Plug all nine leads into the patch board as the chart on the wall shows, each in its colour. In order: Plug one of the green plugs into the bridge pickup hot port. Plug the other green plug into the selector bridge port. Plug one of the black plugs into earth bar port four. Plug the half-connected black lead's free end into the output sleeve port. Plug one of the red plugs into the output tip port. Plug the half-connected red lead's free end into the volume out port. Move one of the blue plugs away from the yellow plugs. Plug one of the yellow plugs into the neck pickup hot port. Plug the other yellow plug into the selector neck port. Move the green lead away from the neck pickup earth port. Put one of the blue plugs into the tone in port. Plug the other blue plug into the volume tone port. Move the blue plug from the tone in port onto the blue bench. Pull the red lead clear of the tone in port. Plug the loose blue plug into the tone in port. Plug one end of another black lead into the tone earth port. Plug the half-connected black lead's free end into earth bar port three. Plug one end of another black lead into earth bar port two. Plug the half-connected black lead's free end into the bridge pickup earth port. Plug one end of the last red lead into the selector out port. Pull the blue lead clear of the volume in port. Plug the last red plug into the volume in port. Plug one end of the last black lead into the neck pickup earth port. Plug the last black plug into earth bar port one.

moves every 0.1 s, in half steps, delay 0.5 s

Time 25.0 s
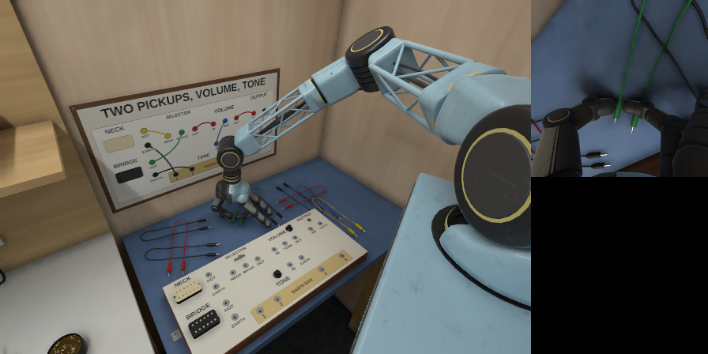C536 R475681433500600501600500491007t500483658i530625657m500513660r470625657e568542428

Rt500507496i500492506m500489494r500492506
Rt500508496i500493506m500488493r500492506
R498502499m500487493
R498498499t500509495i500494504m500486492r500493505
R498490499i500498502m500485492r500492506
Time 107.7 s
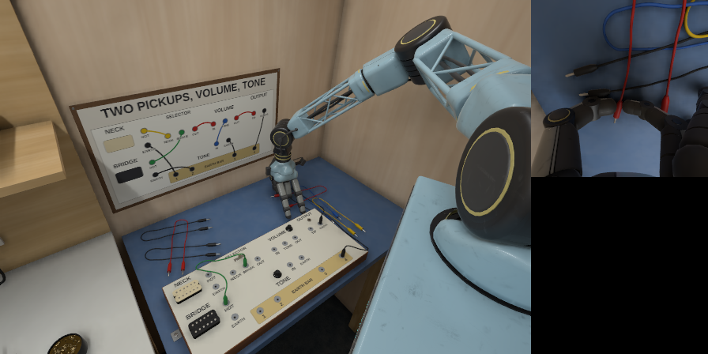C536 R518681465500600500541500409007t500484658i530625657m500514660r470624657e596536426

Ri500492506m500475484r500492506
R499506502i500492506r500492506
Ri500492506m500474483r500492506
hold
hold
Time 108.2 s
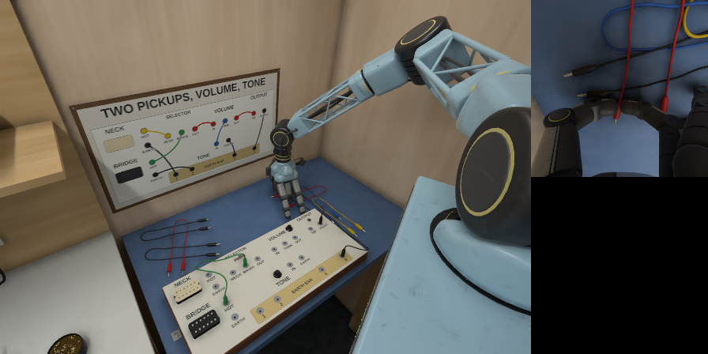C536 R518681464500600499541499409002t500486656i530620661m500511658r470619661e596536426

Ri500492506r500492505
hold
hold
Rr500492505
hold
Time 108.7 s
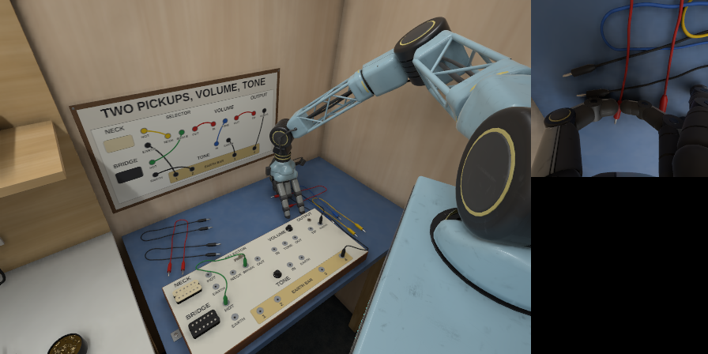C536 R518681464501600498541498409001t500486656i530617664m500511659r470616664e596537426

R499504502
R499498502
R501490503i500492506m500474482r500492505
R501480503i500492505r500492505
R501470503i500494504r500492505
R500466500t500513492i500496502m500478485r500493504
R498478499t500509495i500493504m500483490r500492504
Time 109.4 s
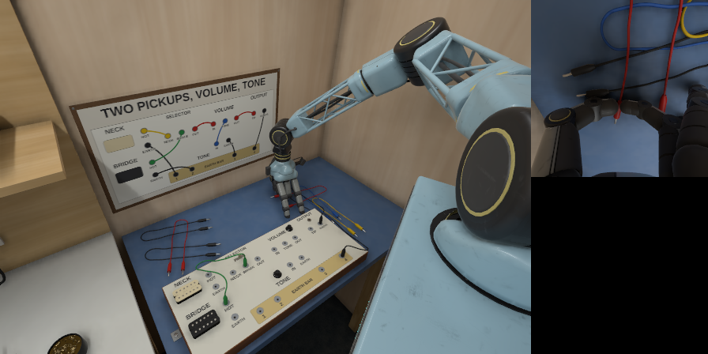C536 R518680464501600498541497409001t500486657i530615665m500511659r470613665e596536426

Rt500506497i500493504m500488493r500492504
R498500499i500494503r500494503
Rr500495503
hold
Ri500498501m500489493
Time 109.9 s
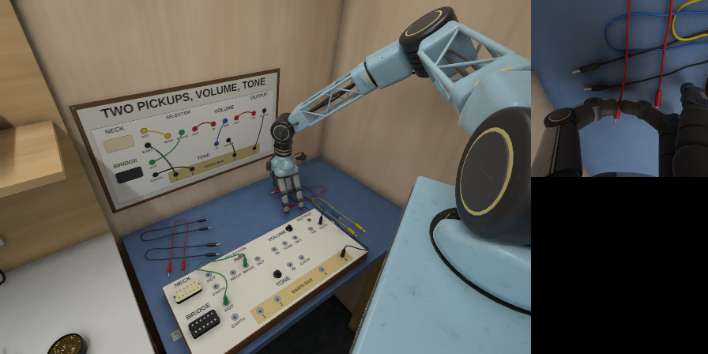C536 R518674465500600500541500409002t500486657i530605672m500511659r470601673e598531425

Re493490500
Re470466503
Re450452504
Rt500508495m500487492r500501500e441448503
Rt500507496i500499500m500488493e441450501
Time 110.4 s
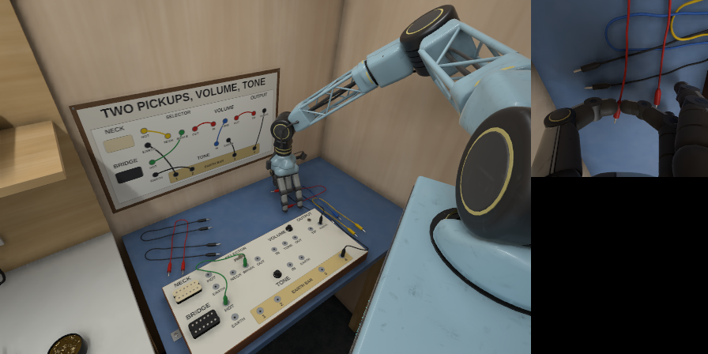C536 R518674465500600500541500409002t500485657i530598675m500511659r470594677e598531425

R500498500t500508495m500487492e437450499
Rt500510494m500485490e438456497
Rt500509495i500498501m500485491r500499500e439462495
Rt500508495m500487492e442468495
Rt500507496m500489493e442472495
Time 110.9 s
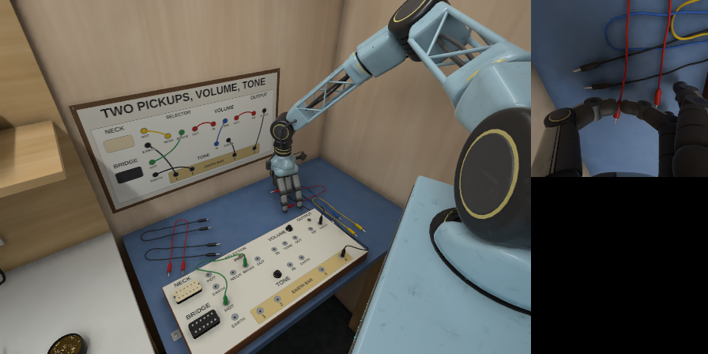C536 R518674465500600500541500409002t500485657i530597676m500511659r470595677e586520426

R498500499i500499500e445476494
Re446476492
Rr500501500e449480492
Ri500501499e450480490
Re451486491
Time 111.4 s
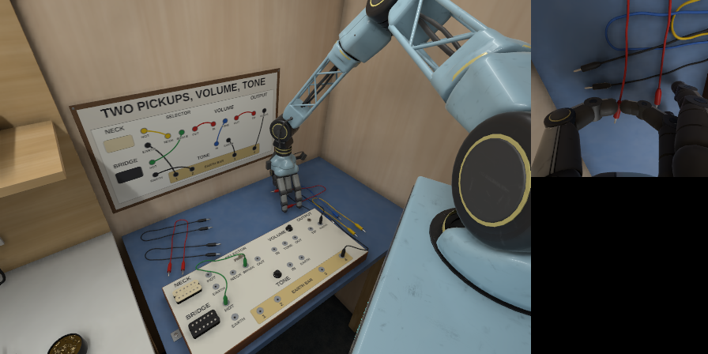C536 R518674465500600500541500409002t500485657i530594677m500511659r470594677e574511425

Re454486490
Re465490492
hold
hold
hold
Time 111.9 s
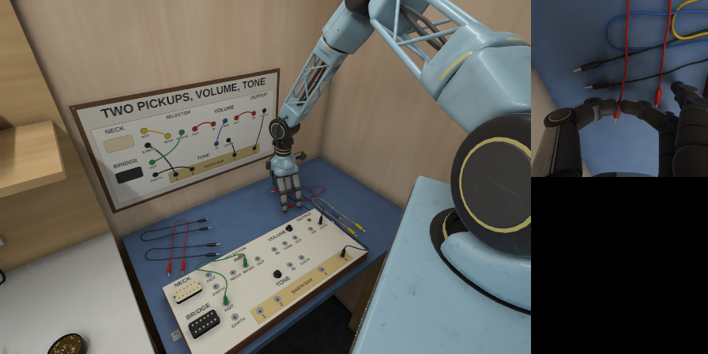C536 R518674465500600500541500409002t500485657i530594676m500511659r470595677e558505422

R500480500
R498460499e525472494
R501436498501494498500m500487492e543458491
R505424496502488497500m500489493e536446484
R505404492503480492500t500509495m500486491
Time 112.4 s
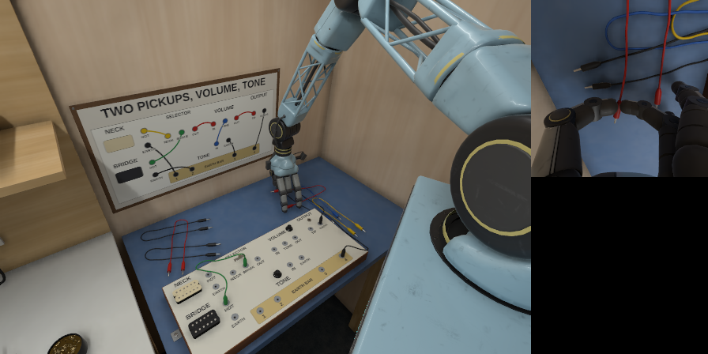C536 R518674465500600500541500409002t500485657i530594676m500511659r470595677e553503421

R507394485504474490500t500510494m500483490
R510388480505468489500t500512492m500481487
R516388475507466488500t500514491m500478485
R518388471507466488500t500515490m500476483
R517390468507466488500t500516490m500475482
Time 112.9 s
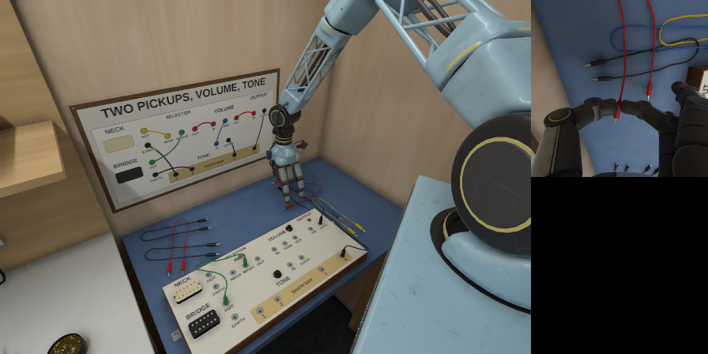C536 R519657464503600502548500412002t500485657i530594676m500511659r470595677e559490417

R520390468507466488500t500517489m500473481e504404425
R522390469509466489500
R520390468511466490500
R521390466510466492500
R520390468510466492500
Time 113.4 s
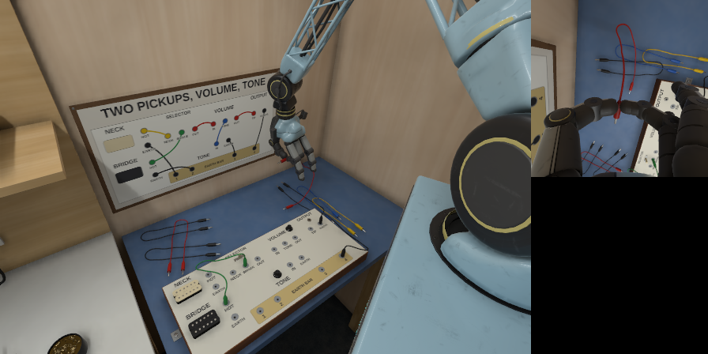C536 R522631458510599510570500428001t500486657i530594676m500510659r470595677e560469405

R522390469510466492500
R520390468511466493500
R522392469513466494500
R521404470512466496500
R518418476511466497500
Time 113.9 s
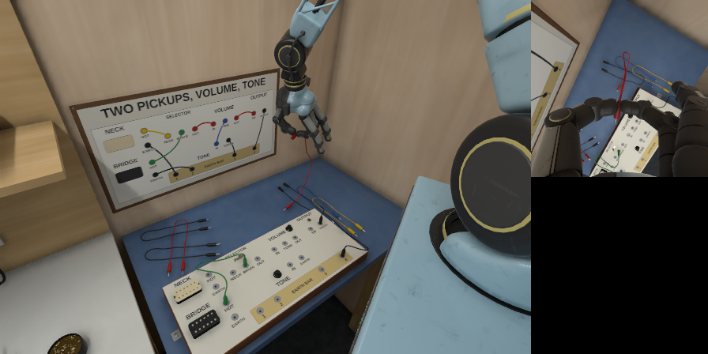C536 R528599450512596525590499456001t500486657i530594676m500510659r470595677e565441378

R514438481511466497500
R511454486511468497500
R505474492508480498500
hold
Rt500516490m500475482r500499500
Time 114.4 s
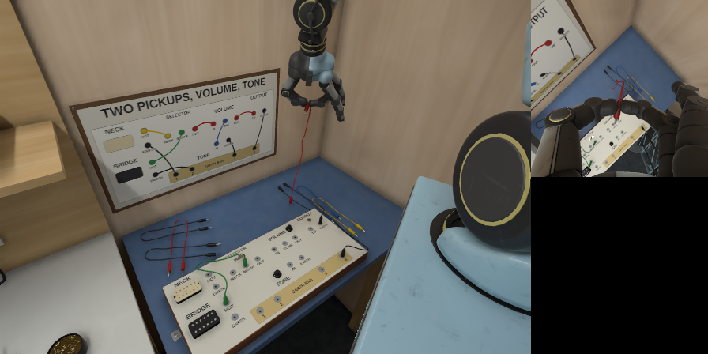C536 R533573442507592539599499486001t500486657i530594676m500510659r470595677e572424350

R501502503t500513493i500497502m500479487r500497501
Rt500509495i500494503m500484491r500495502
Rt500508496i500497502m500487492r500497501
Ri500500499r500500499
Ri500503499m500487492r500502499
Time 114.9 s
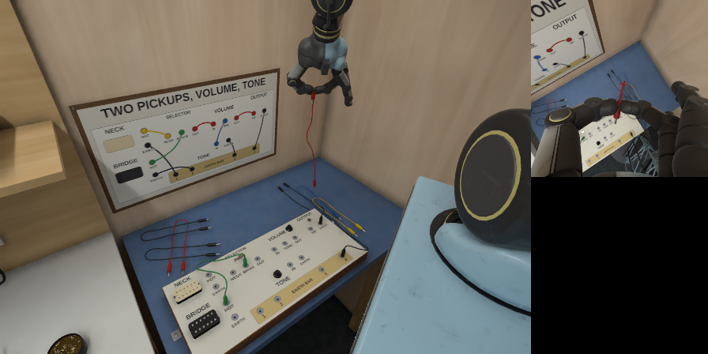C536 R534567440501589545600498502001t500486657i530594676m500510659r470594677e573421340

Re490498496
Ri500502499r500503499
Re485498493
Re484498492
hold
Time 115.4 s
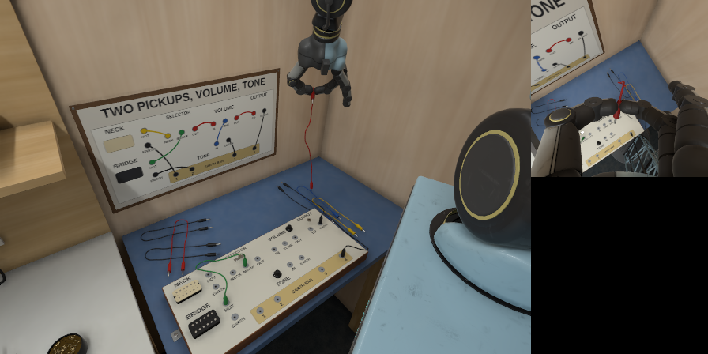C536 R535567440501589545600498501001t500486658i530591678m500510660r470591678e573421340

Re487498494
hold
Re484498495
hold
Re487498494
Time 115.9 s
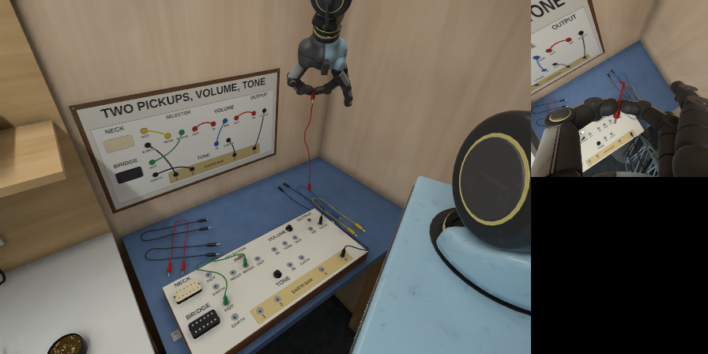C536 R535567440501589545600498501001t500486658i530593677m500510660r470594676e570420339

Re487500494
R491500506503490502500
R476500516509478501500
R469500523512468500500t500509495i500501500m500486491
R464500524513466501500t500511494m500483489
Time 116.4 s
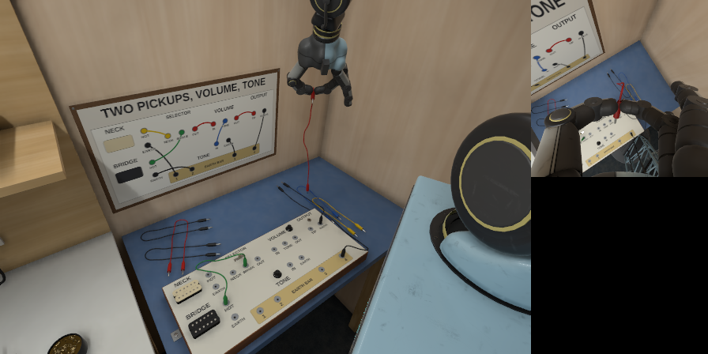C536 R535567440501589545600498501001t500486658i530593676m500510660r470594676e566420338

R465500523515464502500t500513492m500480487
R463500522514464504500t500514491m500478485
R454500528513466506500t500516490m500475482
R442498540513466506500t500517489m500473480
R440500540515464507500
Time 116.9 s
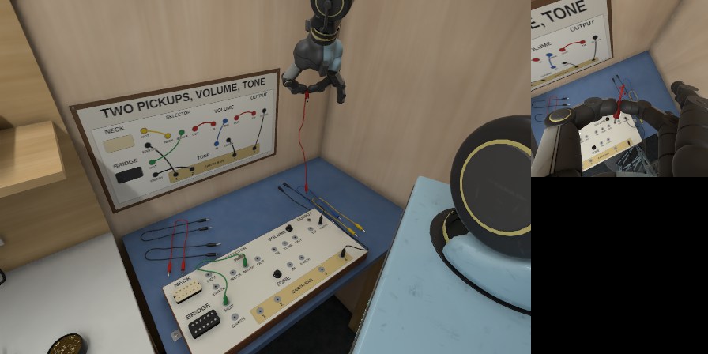C536 R528567445491586550598497521001t500486658i530594676m500510660r470594676e565421339

R452498536514464508500
R463498529514466508500
R469496528513466510500
R467510527511464509500e505522553
R467528527510464511500
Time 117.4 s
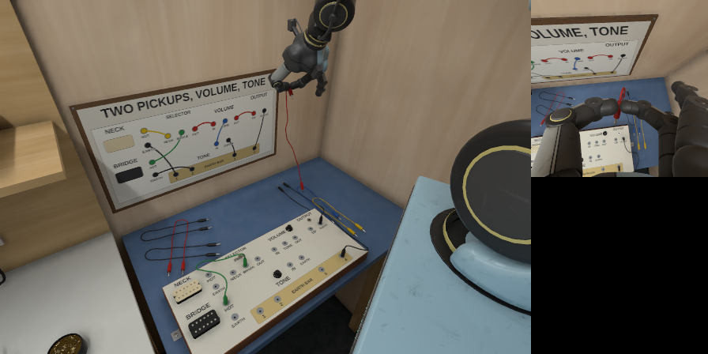C536 R516567452474580554588497548001t500486657i530595676m500511660r470594676e560422343

R477548521509466512500
R492566509509466512500
R505580496509466512500
R517590484508464514500
R526594474508464514500
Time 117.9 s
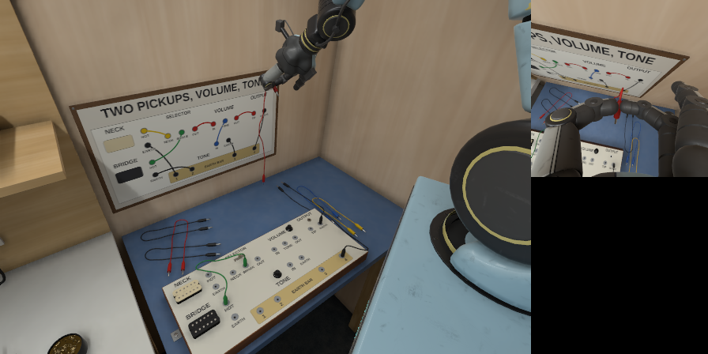C536 R505569460449571549566496575001t500486657i530594676m500511660r470594676e557428357

R533590462508466514500
R537582448505466515500
R543576439503464514500
R547574435503464514500
R548574434502464515500
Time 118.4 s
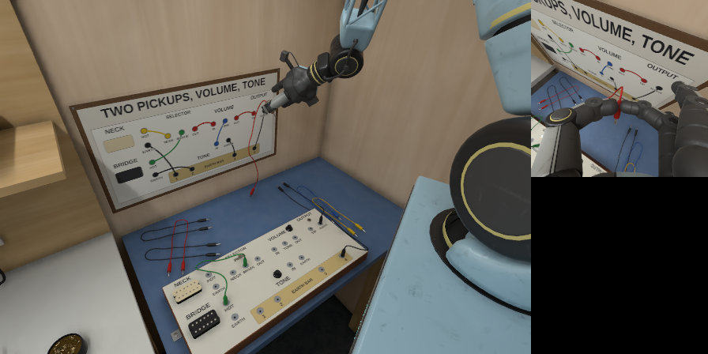C536 R505587458431563535543496590001t500486657i530594676m500511660r470594676e557440376

R547574433500464514500
R547574433499464513500
R546574434499464513500
R545576436498464515500
R541580441496464514500
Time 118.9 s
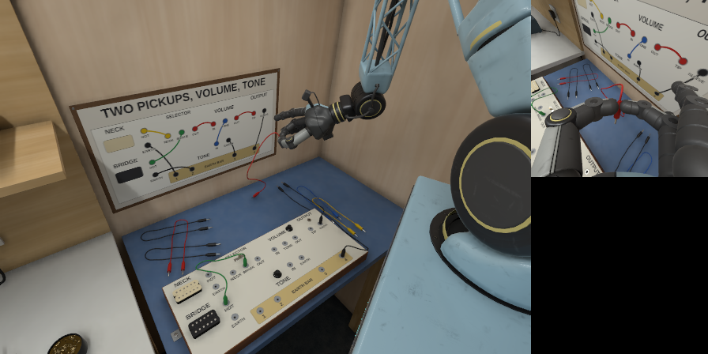C536 R516609442415551512510495599001t500486657i530594676m500511660r470594676e568463401

R537584445497466512500
R533588450496472510500
R529592454499480506500
R524588461498488503500
R519580469e509578520
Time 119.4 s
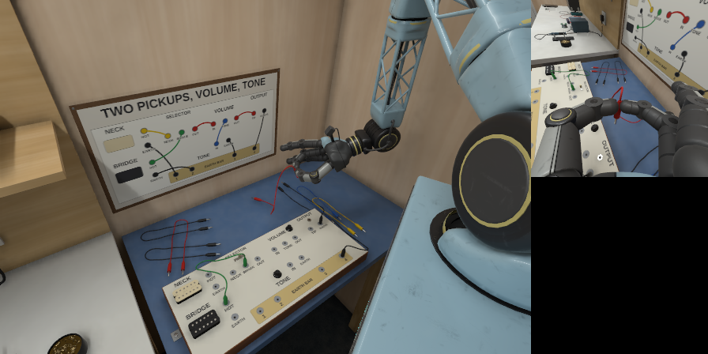C536 R527628424410539483479495598001t500486657i530594676m500511660r470594676e578487416

R514564478
R507550485
R503532492
R502514497501500498500t500514492i500498501m500477484r500499501
Rt500510494i500494502m500481488r500495502
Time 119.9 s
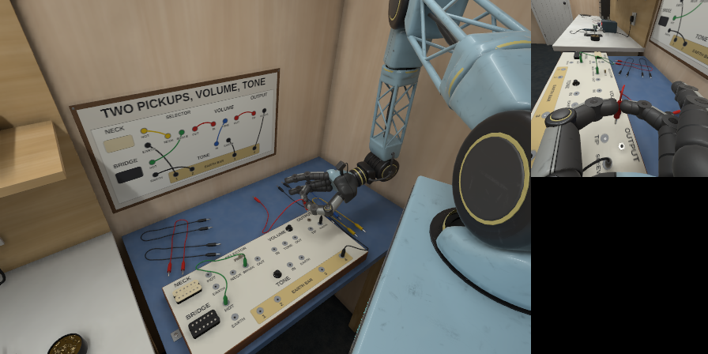C536 R535651413411533468464495593001t500486657i530594676m500511660r470594676e583513425

R500498500t500507496i500495502m500486491
Ri500499500r500499500
Ri500503499r500502499
R504506500
R512514500i500503499r500503499
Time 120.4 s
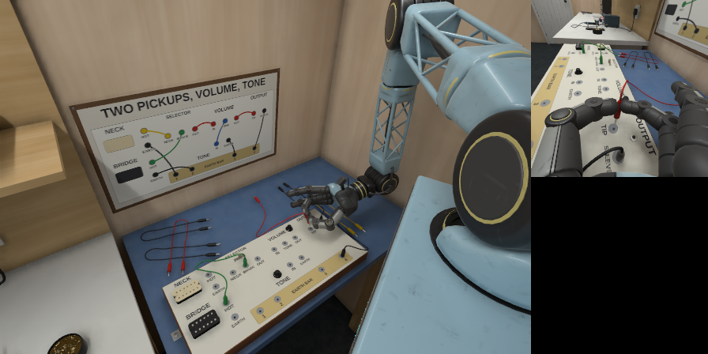C536 R536658411411534468464495593001t500486658i530592677m500511660r470593677e584520426

R510520499
R501518498
R495512497
R497506501
R502504501
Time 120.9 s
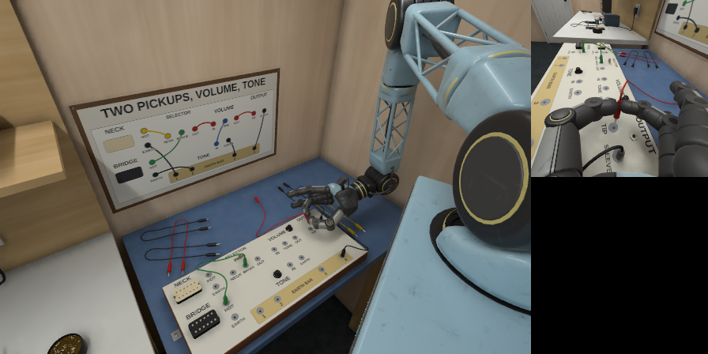C536 R537659411412534468464495593001t500486658i530593677m500511660r470592677e585521426

hold
hold
Rt500508495m500485491r500501500
hold
R500502500t500508496m500486492
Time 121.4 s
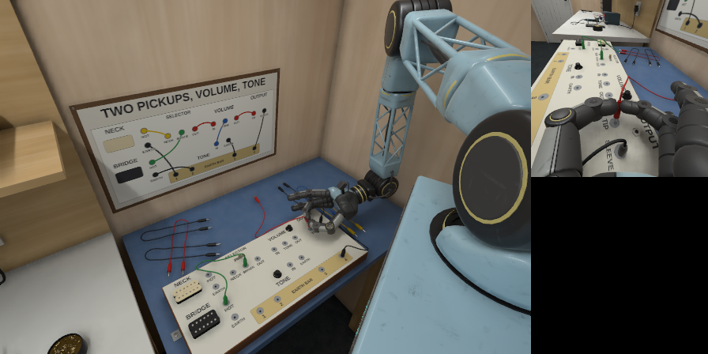C536 R537662411412534468464495593001t500486658i530594677m500511660r470594677e585524426

R500504500
Rm500486491
Rt500510494i500501499m500483489
Rt500512493m500480487
Rt500514491m500478484
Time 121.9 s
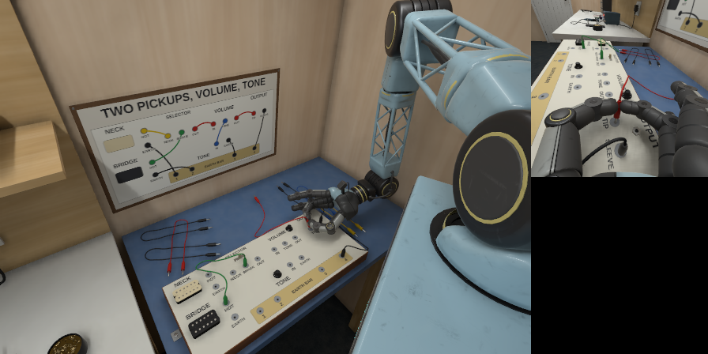C536 R537662411412534468464495593001t500486658i530594677m500511660r470595676e585524426

Rt500516490m500475481
R502500501t500517489m500472479
R502498501
R502498501m500473480r500499500
R503498499t500514491i500499501m500476483
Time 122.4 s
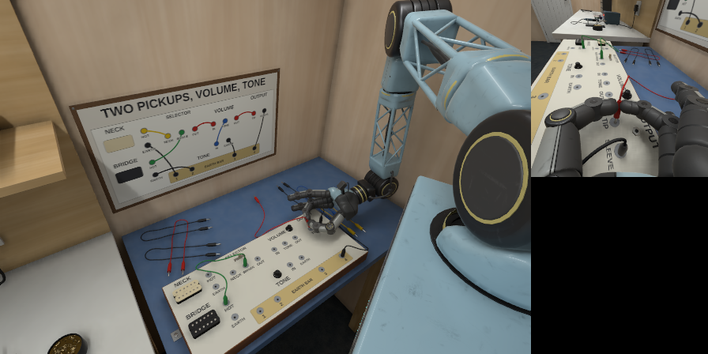C536 R537662411412534468464495593001t500486658i530594676m500511660r470595677e585524426

R503500499t500511493i500497502m500480486r500497501
R502504501t500508495i500495502m500485490r500496502
Ri500498501r500498501
Rt500510494i500501500m500482488r500501499
Rt500512493i500503499m500480486r500503499
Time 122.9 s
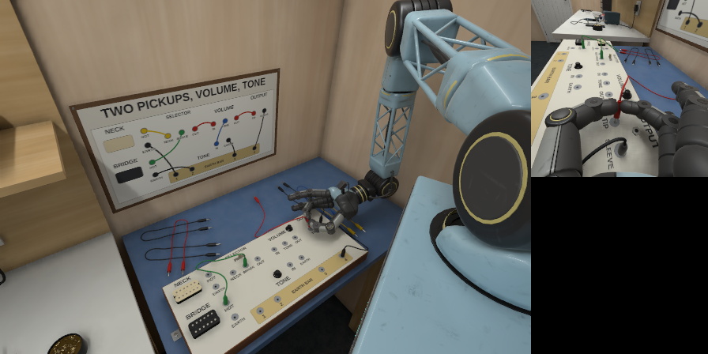C536 R537662411412534468464495593001t500486658i530594676m500511660r470594677e585524426

Rt500514491m500477484r500503499
Rt500516490m500475481
Rt500517489m500472479
R506500501
R511498502501500498500
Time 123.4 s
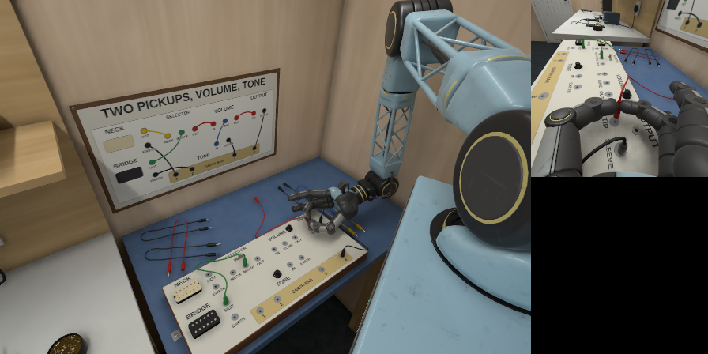C536 R537662411412534468464495593001t500486658i530593677m500511660r470593677e585524426

R512498503503500492500
R515498502507500485500e480466497
R515500502509502478500e473452495
R512502503509502475500e466450493
R508504503508502476500
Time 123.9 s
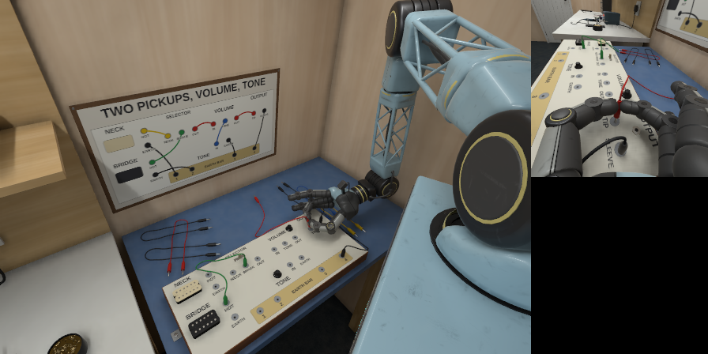C536 R538662411412534468464495593001t500486658i530594677m500510660r470594677e586524426

R504506500507500481500
hold
hold
R506506501
R504510500
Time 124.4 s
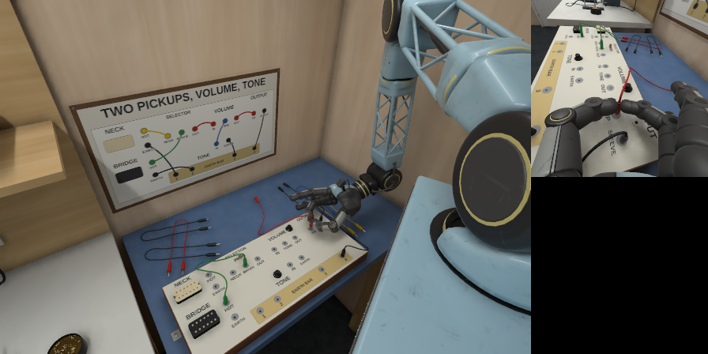C536 R540662411418550472465495594002t500485659i530594677m500511661r470594677e580513425

R503516499501500498500
R503516499
R503520499
R503522499501500498500
R503516499t500518487m500472479
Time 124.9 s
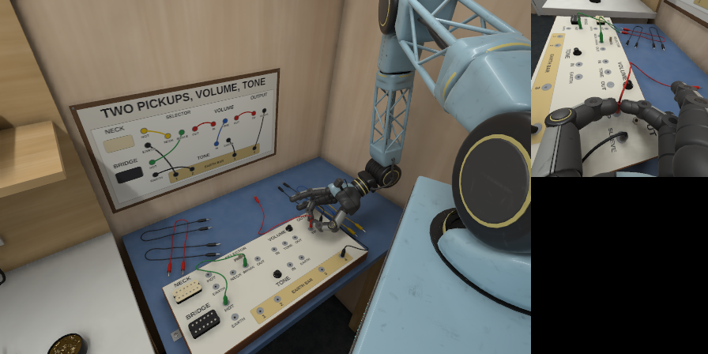C536 R540663411420554473464495593002t500485659i530594677m500511661r470594677e578512425

hold
hold
R503512499t500510494m500484491
R503510499t500501500m500499500
R503508499t500499500m500500501
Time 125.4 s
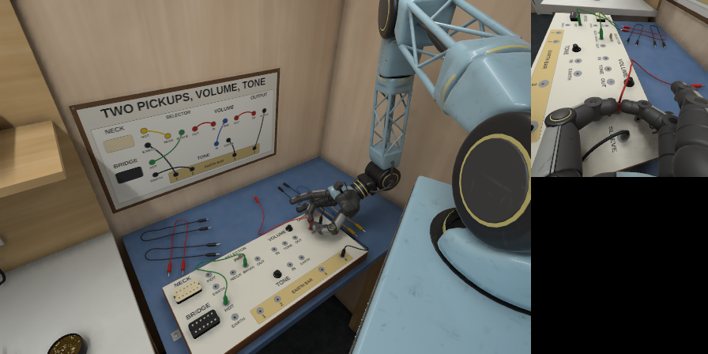C536 R540665411420554473464494593002t500485659i530594677m500511660r470594677e578514425

R500504500m500501500
R497498498t500498500
R499494497
R506486501t500495499i500502499m500505499r500502499
R514474504501496498500t500493499i500516492m500509499r500516491
R520454510502490497500t500495499i500520489m500507499r500517491
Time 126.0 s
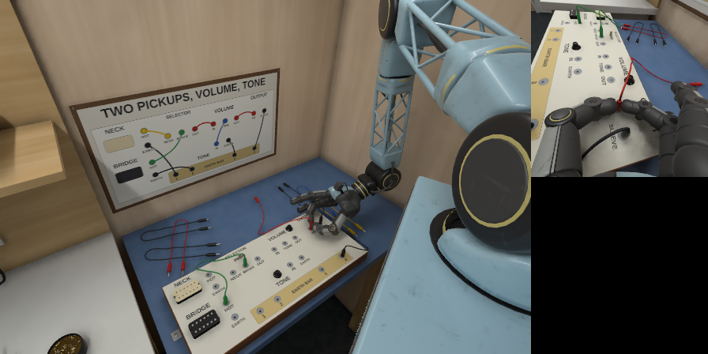C536 R541666411420554473464494593004t500485659i530594677m500512661r470594677e579514425

R517440518503482492500i500520487m500503500r500516490e460440485
R505438522505472489500i500513490r500516489e432434481
R488446523506464487500i500511491r500513490
R474464524507462485500
R467480527510464485500t500501500i500505496r500503497
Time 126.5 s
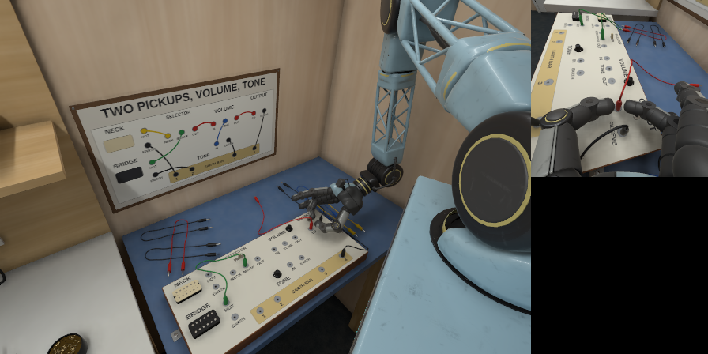C536 R542662412421555472463494593016t500479658i530603673m500519660r470603672e579511424

R463492529510464485500r500503497
R462496531511462486500r500504496
R463498529513462487500
R464498527513464487500
R464500527514464490500e422496477
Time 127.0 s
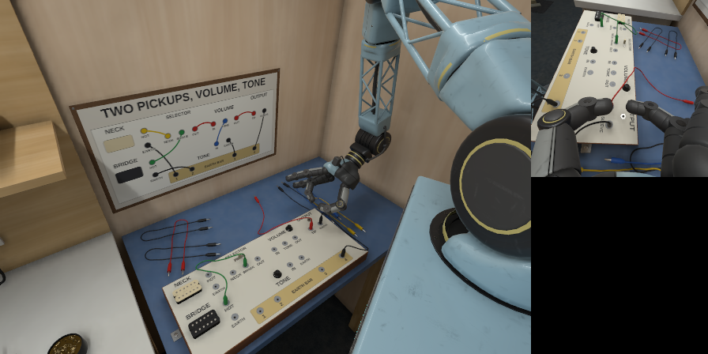C536 R541649418440566455437494577019t500477658i530623658m500520660r470622660e559494418

R463500526515464491500
R464500527515464491500
R466498528515464491500
R465498525517464492500
R464498524518464494500
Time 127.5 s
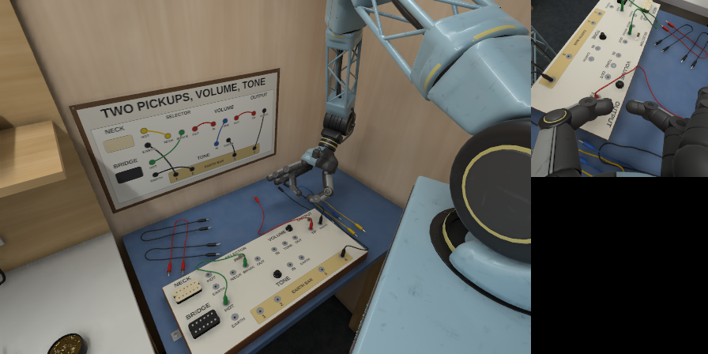C536 R532648426464577447415496552018t500478658i530625657m500520660r470622660e539492413

R464498524518464494500
R465500525519464496500
R465500525518464497500e450494471
R466498524517464499500e454494471
R467498527519464500500
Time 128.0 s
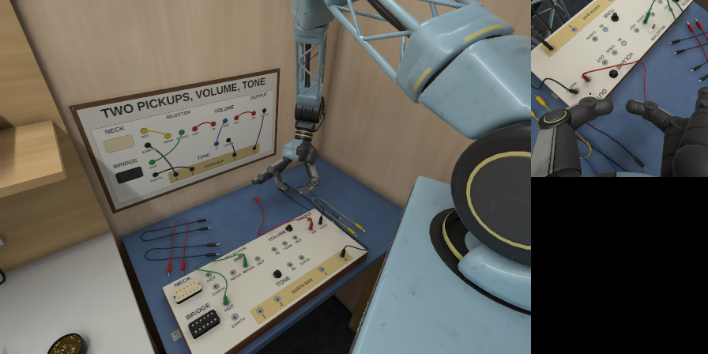C536 R523648433486586450402496521018t500478658i530625657m500520660r470622660e524490407

R467498527519464500500
R466498524518464502500
R466498524517464503500
R468500525518464504500
R470500526518464504500
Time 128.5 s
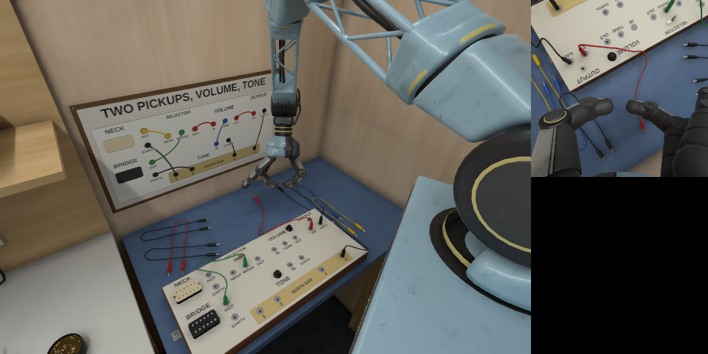C536 R515648440502593463401497488018t500478658i530625657m500520660r470622660e512489400

R469500523517464506500
R466500524516464508500e495488490
R470508526517464511500e500492496
R471518524517464511500e508500505
R476530520514466511500e518508516
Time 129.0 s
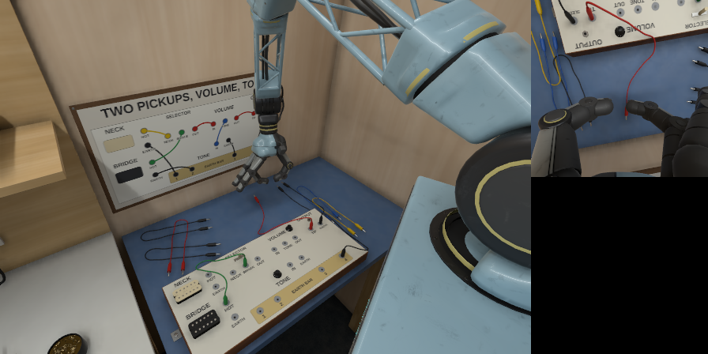C536 R507648447509597479410498456018t500478658i530625657m500520660r470622660e507486395

R481534516513466510500
R487530513509472508500
R490520508507482507500
R495510504504492505500
hold
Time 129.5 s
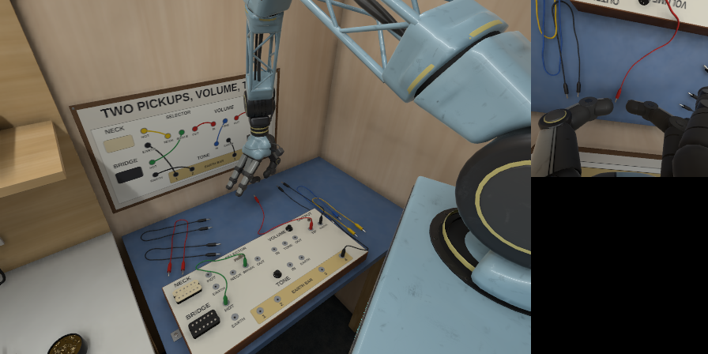C536 R499652453504600495429499429018t500478658i530625657m500520660r470622660e508486396

hold
hold
hold
R499520497500512500500
R498540496500526500500
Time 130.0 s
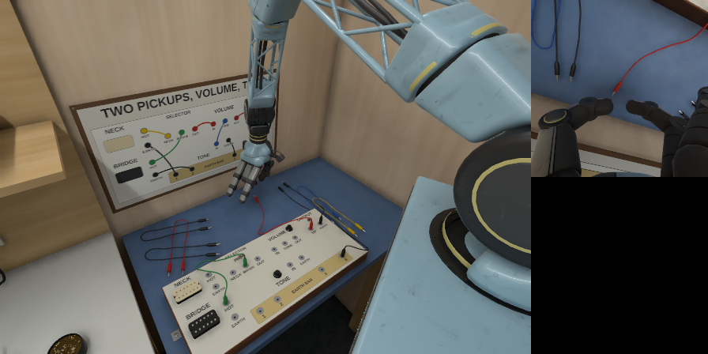C536 R496657456500600500441500419018t500478658i530625657m500520660r470622660e512488399

R498558496500532500500
R497564501500532500500
R500572500500532500500
R501574498500530500500
R499558497500518500500e486550510
R499536497e491532506
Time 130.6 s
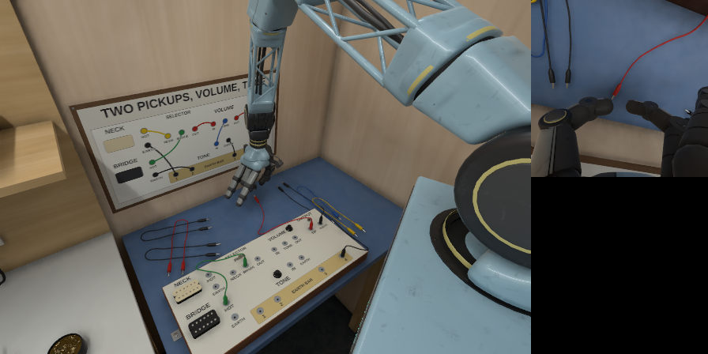C536 R496664455500600500429500429018t500478658i530625657m500520660r470622660e509493400

R499518502502500501500e500514504
R500514500e502510504
R500508500e501506503
hold
Rt500499501
